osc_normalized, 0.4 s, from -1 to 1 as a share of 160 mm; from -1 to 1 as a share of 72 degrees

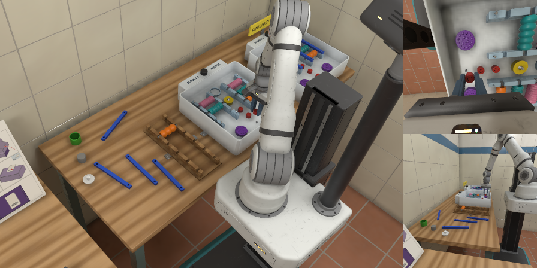R -262 -320 100, 1 1 -100, 7 -100 -1, 20. Base. Camera 712 370 1255, -47 -47 -75, -76 65 7

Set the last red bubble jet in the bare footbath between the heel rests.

[0.018, -0.004, -0.004, 0.001, -0.001, 0.010, 1.00, 0.002, 0.000, 0.000]
